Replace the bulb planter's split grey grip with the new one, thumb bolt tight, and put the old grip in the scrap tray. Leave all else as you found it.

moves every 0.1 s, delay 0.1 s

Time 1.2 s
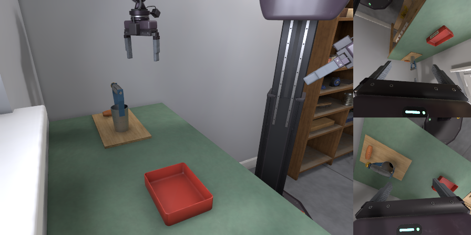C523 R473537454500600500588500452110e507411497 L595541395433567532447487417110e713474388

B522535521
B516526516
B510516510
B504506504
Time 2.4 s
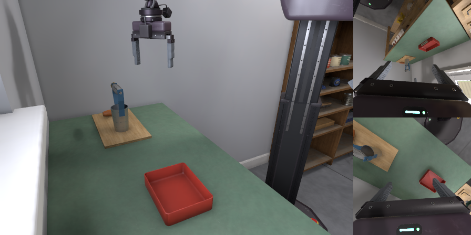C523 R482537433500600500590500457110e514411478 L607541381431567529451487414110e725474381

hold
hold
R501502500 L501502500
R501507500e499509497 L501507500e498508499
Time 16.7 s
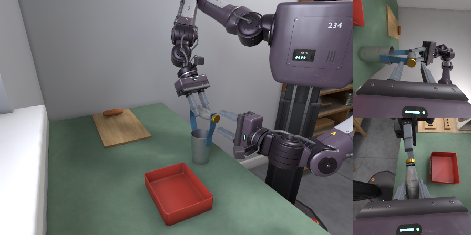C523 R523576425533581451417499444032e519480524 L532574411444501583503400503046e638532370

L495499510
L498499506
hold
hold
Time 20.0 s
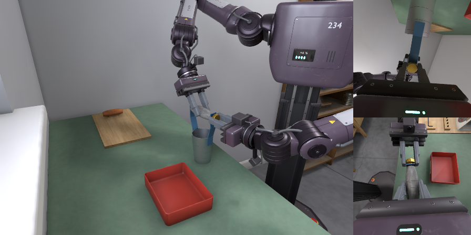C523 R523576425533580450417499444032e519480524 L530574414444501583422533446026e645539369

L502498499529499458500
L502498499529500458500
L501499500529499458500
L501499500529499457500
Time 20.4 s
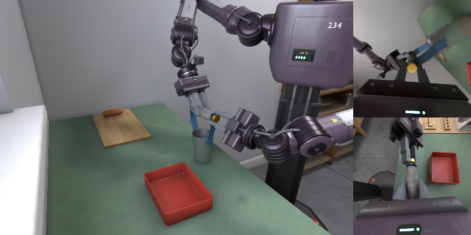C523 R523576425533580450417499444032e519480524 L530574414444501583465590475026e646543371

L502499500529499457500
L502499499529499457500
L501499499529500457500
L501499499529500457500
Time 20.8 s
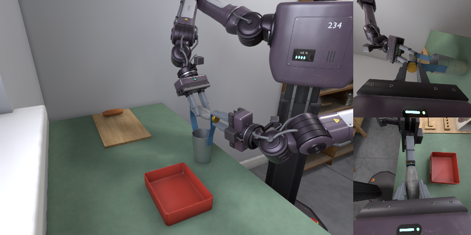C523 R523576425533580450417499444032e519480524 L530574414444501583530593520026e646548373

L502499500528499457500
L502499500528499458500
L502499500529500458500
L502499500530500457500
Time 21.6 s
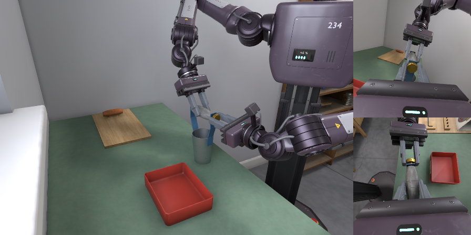C523 R523576425533580450417499444032e519480524 L530574414443501582576462553026e641555381

L502499500530500457500
L502499500529500458500
L502499501529500458500e495499503
L502499501530500458500e499498499
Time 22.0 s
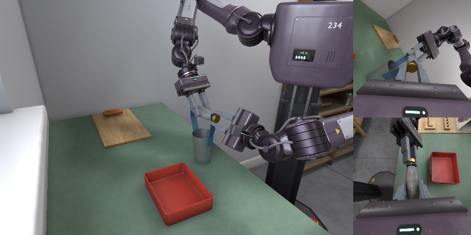C523 R523576425533580450417499444032e519480524 L530574414444502583529407522026e639557384

L502499500528500460513
L502498500517500476500e497497501
L502498501506500492500
hold
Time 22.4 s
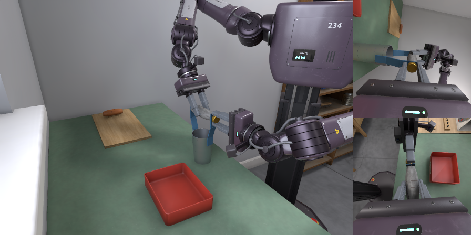C523 R523576425533580450417499444032e519480524 L530574414444501583491401495030e638557384

L502499500500500501500
hold
L501499501498500504500
L501499502487500520500
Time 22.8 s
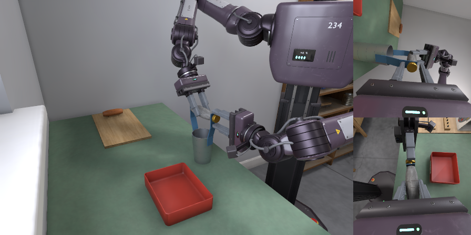C523 R523576425533580450417499444032e519480524 L530574414444501583494400497039e638557384

L501499501475500536500
L502499500470500543500
L502499501469501545500
L502499501469501545500
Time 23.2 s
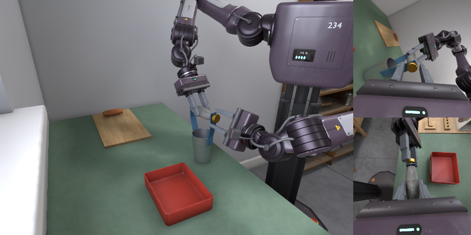C523 R523576425533580450417499444032e519480524 L530574414444501583551422536039e641555380

L501499501470500545500
L501499500470500545500
L502499501470500545500
L502499501470500544500
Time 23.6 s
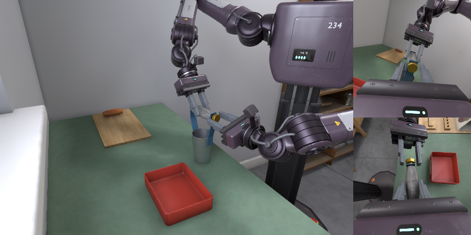C523 R523576425533580450417499444032e519480524 L530574414444501583582495556039e644552376

L501499501469500544500
L501499500469500545500
L501500500470501545500
L501499500470501544500
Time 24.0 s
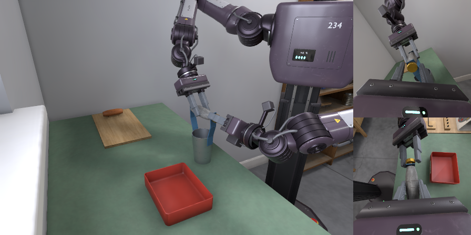C523 R523576425533580450417499444032e519480524 L530574414444501583559571539039e646547373

L502499501470500544500
L502499501470500545500
L501499500470500545500
L501500501470500545500
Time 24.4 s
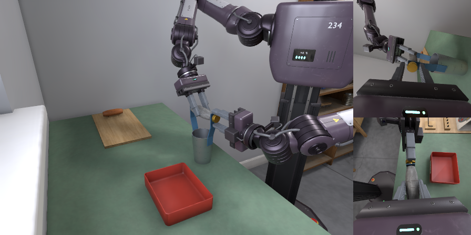C523 R523576425533580450417499444032e519480524 L530574414444501583496600496039e646543370

L501500501470500545500
L501499501470500544500
L501499500470500544500
L501499500470501545500
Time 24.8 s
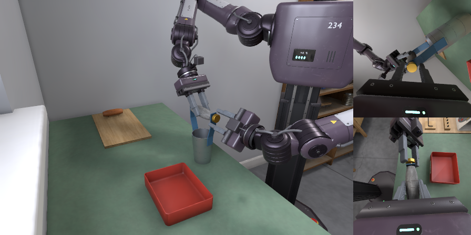C523 R523576425533580450417499444032e519480524 L530574414443501582436563456039e645538369

L502499501470501545500
L502499501469500545500
L501499501470500544500e488490502
L501499501470501544500
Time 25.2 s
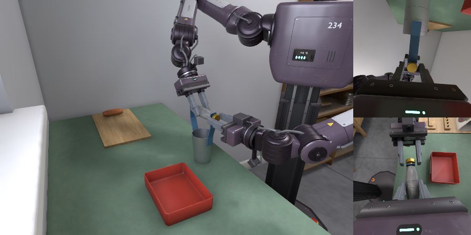C523 R523576425533580450417499444032e519480524 L530574414444501583418485444039e641534369

L501499500470501545500
L501499500470500545500
L501499501470500545500
L502499501470501544500
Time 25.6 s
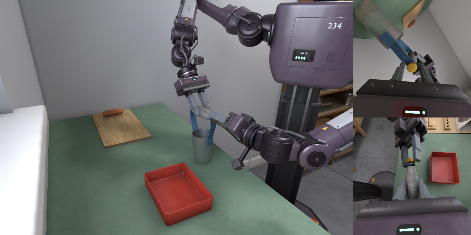C523 R523576425533580450417499444032e519480524 L530574414443501582455416470039e636531371

L502499501471501542500
L501499501478500532500
L501499501487500520500
L502499501494500509500
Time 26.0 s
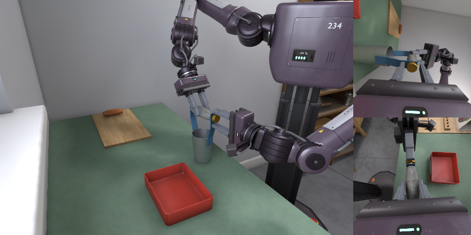C523 R523576425533580450417499444032e519480524 L530574414443501582501400502039e633529373

hold
hold
L501500500500500500461
hold
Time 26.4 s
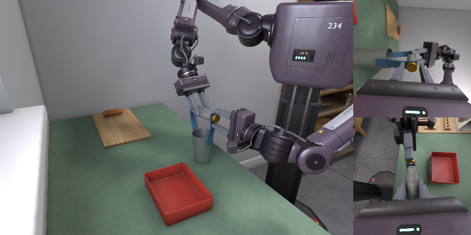C523 R523576425533580450417499444032e519480524 L530574414443501582503400503039e632529373

hold
hold
hold
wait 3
L501499501513500481500
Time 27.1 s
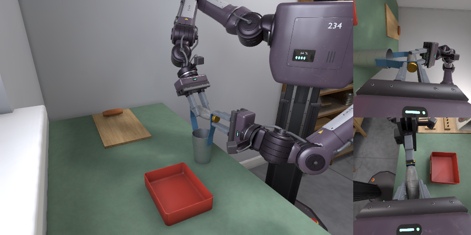C523 R523576425533580451417499444032e519480524 L530574414443501582503400503026e632529373

L501499501525500463500
L502499501529500458500
L502499501529499458500
L502499501529500458500
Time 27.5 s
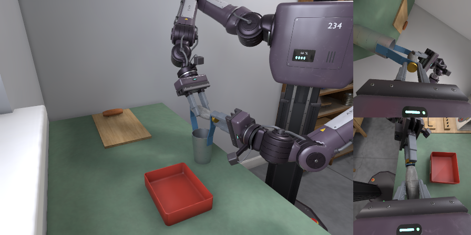C523 R523576425533580450417499444032e519480524 L530574414443501582453417469026e637531370

L501499500529500457500
L501499500529500457500
L502499500529499458500
L502499501529499458500
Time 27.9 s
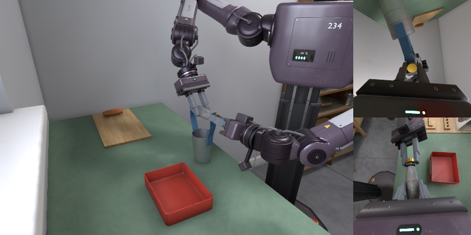C523 R523576425533580450417499444032e519480524 L530574414444501583418483445026e642534369

L502499501529500457500
L501499501529500457500
L501499501529499458500
L501499500529499458500
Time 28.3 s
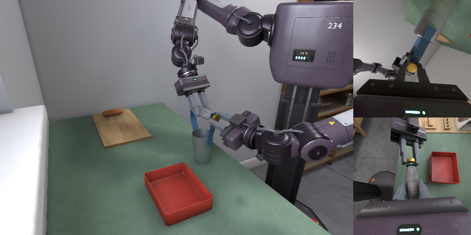C523 R523576425533580450417499444032e519480524 L530574414444502583434559454026e645538369

L501499500530499458500
L501499501530499458500
L502499501529500458500
L501499501529500458500
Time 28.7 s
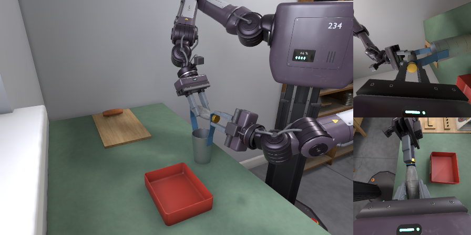C523 R523576425533581451417499444032e519480524 L530574414443502582490599491026e647543370

L501499500530500458500
L501499500530499458500
L501499501529499458500
L501499501529499458500
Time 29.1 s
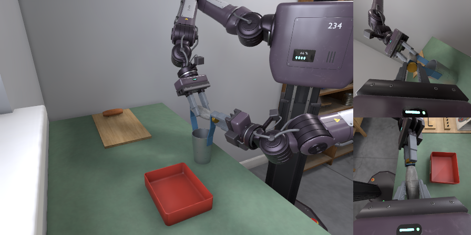C523 R523576425533580451417499444032e519480524 L530574414444501583552579534026e647547373

L501499500530499457500
L501499500530500458500
L501499500529500458500e493504507
L501499501529499458500
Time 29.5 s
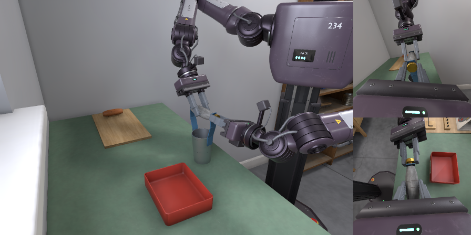C523 R523576425533580451417499444032e519480524 L530574414444501583582510556026e645551376

L501499501529499457500
L502499500529500457500
L501499500529500458500
L501499500529499458500
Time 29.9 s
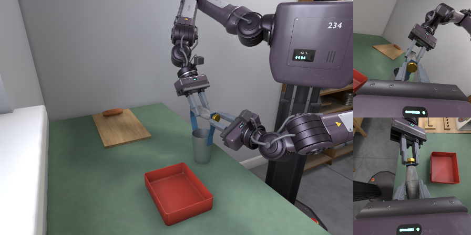C523 R523576425533580451417499444032e519480524 L530574414444501583563435544026e642554380

L502499501529499458500
L502499501529500457500
L501499500527500460513
L501498500517500476500
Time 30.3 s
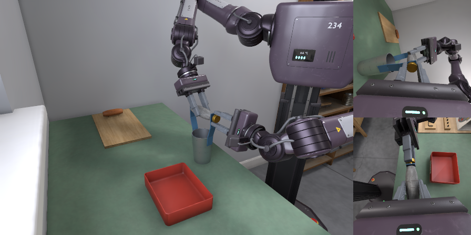C523 R523576425533580451417499444032e519480524 L530574414444501583506400505026e638557384

hold
L502498501
L502499501500500500500
hold
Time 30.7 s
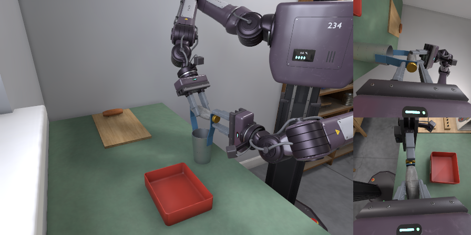C523 R523576425533580451417499444032e519480524 L530574414444501583492400495039e638557384

L501499501498500503500
L501498501487500520500
L502499501475500537500
L502499500470500544500
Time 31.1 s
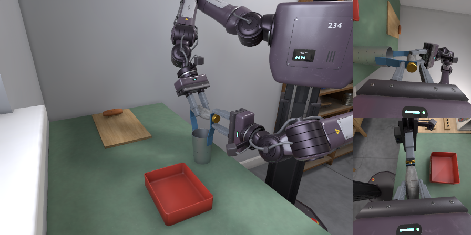C523 R523576425533580451417499444032e519480524 L530574414444501583512401509039e639556383

L502499500469500545500
L502499501469500545500
L502499501470501544500
L501500501470501544500e506488489
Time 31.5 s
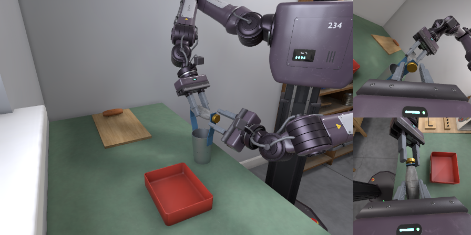C523 R523576425533580451417499444032e519480524 L530574414444501583569445548039e643553379

L501499501469500545500
L502499500470500545500
L502499500470500544500
L501499501470500544500
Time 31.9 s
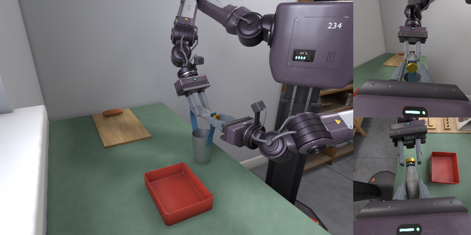C523 R523576425533580451417499444032e519480524 L530574414444501583580526554039e646549374

L501499501470500545500
L502500500470500545500
L502500500470500544500
L501499501469500544500
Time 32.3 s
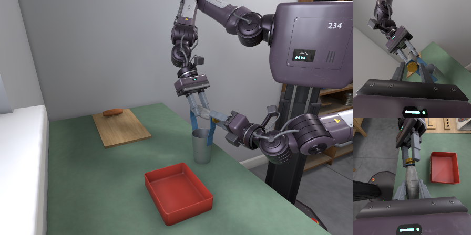C523 R523576425533580451417499444032e519480524 L530574414444501583538589525039e647545371

L501499501469500545500
L501499500470501545500
L501499500470501544500
L501499500470500544500
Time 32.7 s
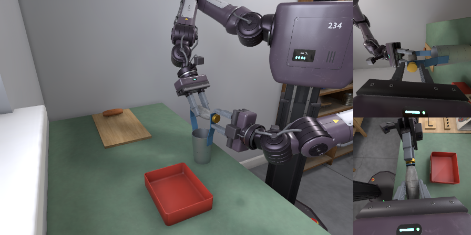C523 R523576425533580451417499444032e519480524 L530574414444501583471593479039e646540369

L502499501470500545500
L502499501470501545500
L501499501470501544500
L501500501470500545500
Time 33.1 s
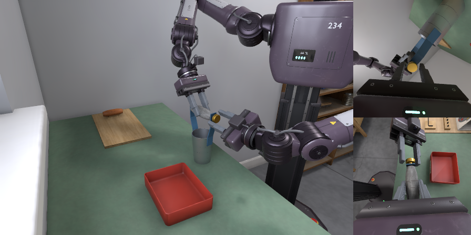C523 R523576425533580451417499444032e519480524 L530574414444501583423536447039e643536369

L501500501470500545500
L501499501470501544500
L501499500469501545500
L501499500470500545500
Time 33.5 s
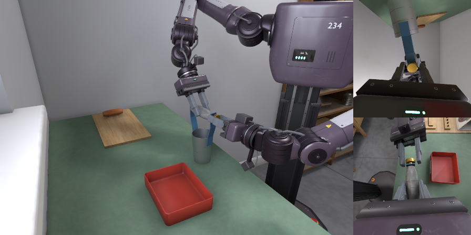C523 R523576425533580451417499444032e519480524 L530574414444501583426455450039e639532370

L502499500470500544500
L502499501470501544500
L501499501471501543500
L501499501478500532500
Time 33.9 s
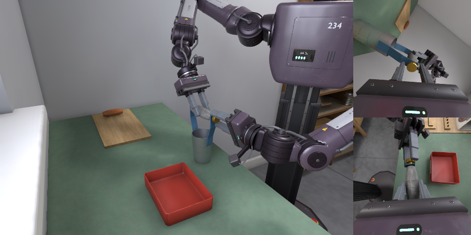C523 R523576425533580451417499444032e519480524 L530574414444501583477404486039e634530372

L502499501487500519500
L502500501494501509500
hold
hold
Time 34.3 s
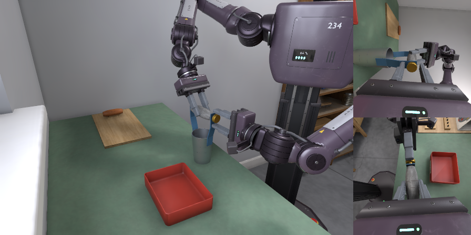C523 R523576425533580451417499444032e519480524 L530574414444501583503400504039e633530373

L502499501500500500461
hold
hold
hold
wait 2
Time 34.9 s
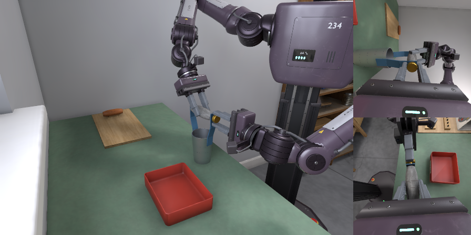C523 R523576425533580451417499444032e519480524 L530574414444501583503400503027e633529373

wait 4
L501500501
hold
hold
L501500501513499481500
L501500501525499463500
L501500501529499458500
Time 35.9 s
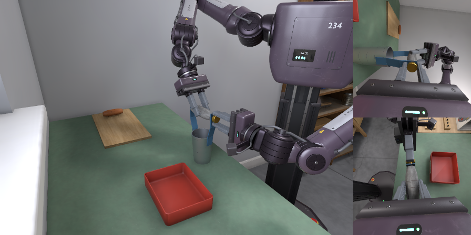C523 R523576425533580451417499444032e519480524 L530574414444501583483402490026e635530372

L501500501529499457500
L501500501529500457500
L501500501530500457500
L501500500529499457500
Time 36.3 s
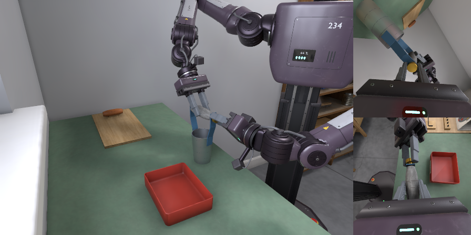C523 R523576425533580451417499444032e519480524 L530574414444501583430445453026e640533370

L501500500529499457500
L501500501529499457500
L501500501529499457500
L501500501529500457500
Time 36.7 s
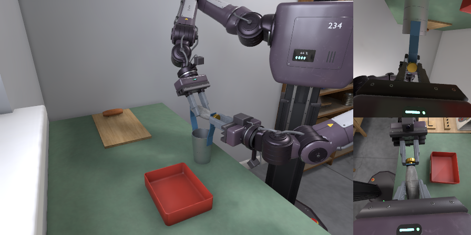C523 R523576425533580451417499444032e519480524 L530574414444501583420523445026e644537369

L501500501529500457500
L501500501529499457500
L501499501529499458500
L501499501529500458500
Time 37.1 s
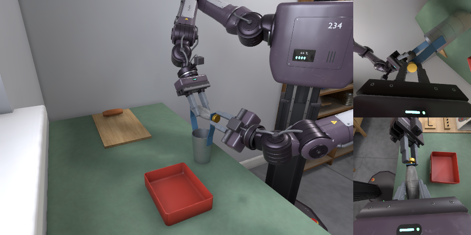C523 R523576425533581451417499444032e519480524 L530574414443501582458586470026e646541370

L501499501529500458500e499506504
L501499501529500457500
L501499501529500457500
L501499501529499458500
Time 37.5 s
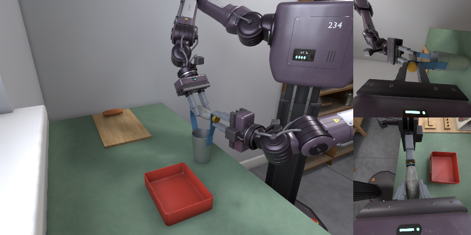C523 R523576425533580451417499444032e519480524 L530574414444501583522596514026e647544371

L501499501529499458500
L501499500529500457500
L501499500529500457500
L501499501529499458500
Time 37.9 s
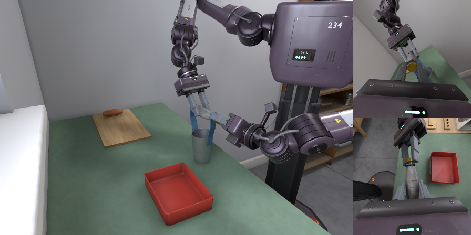C523 R523576425533581451417499444032e519480524 L530574414444501583573548549026e646549374

L501499501529499458500
L501499501529500458500
L501499500529500458500
L501499501529499457500
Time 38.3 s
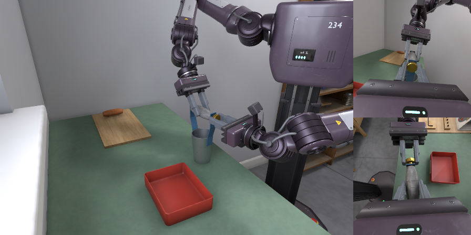C523 R523576425533580451417499444032e519480524 L530574414444501583579471554026e643553378

L501499501529499457500
L502499501529500458500
L501499500529500458500
L501499501529499458500
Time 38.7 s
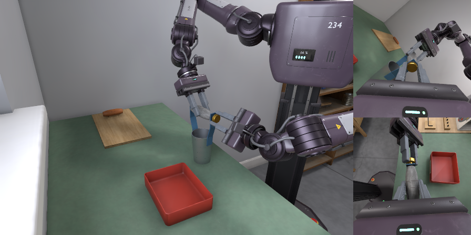C523 R523576425533581451417499444032e519480524 L530574414444501583537411526026e640555382

L501499501527499460513
L502499501517500476500
L502499501506500492500
L501499501
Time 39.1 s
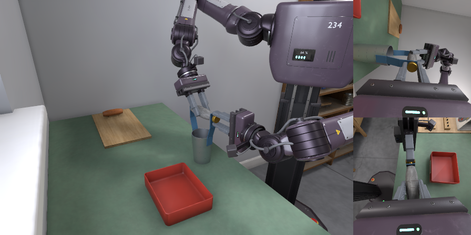C523 R523576425533580451417499444032e519480524 L530574414444501583492400495033e638557385

hold
hold
L502499501497500504500
L502499501487500520500
